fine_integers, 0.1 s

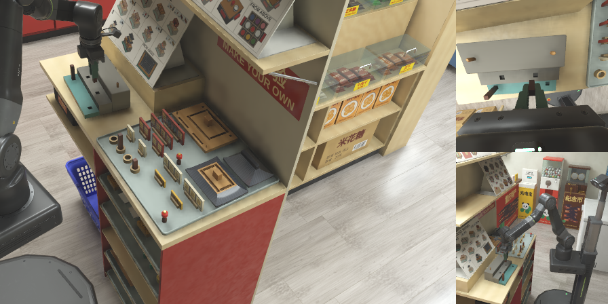R 530 232 126, 0 -1 -100, -25 -97 0, 12. Base. Camera -240 -1009 1179, 57 44 -69, 70 -70 12
53039,23163,12597,31127,-3874,32,1178,0,0,0

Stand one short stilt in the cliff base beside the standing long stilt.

54532,28163,12039,31102,-4013,30,0,0,-1,0
